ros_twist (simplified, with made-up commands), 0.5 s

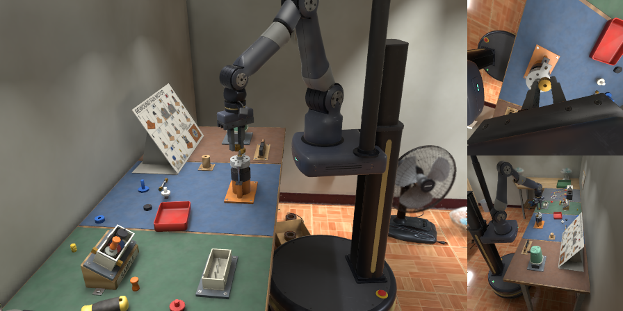R 399 238 192, 1 -1 -100, 84 54 0, 24. Base. Camera 409 1403 668, 0 -92 -40, -100 2 -5

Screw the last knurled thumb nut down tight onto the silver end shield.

twist: {linear: {x: -0.006, y: 0.030, z: -0.028}, angular: {x: 0.02, y: 0.00, z: 0.06}}
gripper: {position: 0.001}
cmd_vel: {linear: {x: 0.000, y: 0.000}, angular: {z: 0.000}}
